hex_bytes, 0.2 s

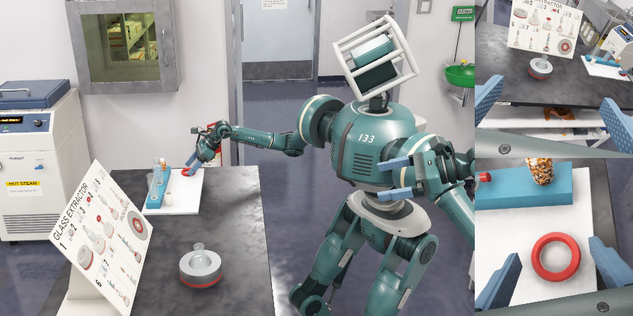R -218 852 1707, -67 73 -14, -20 1 98, 77. L 321 529 965, -91 33 27, 24 -12 96, 110. Base. Camera 887, -1 43 90, 100 3 0

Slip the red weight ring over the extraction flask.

7EC7FD8618008008004CE800800800800800800000800800800
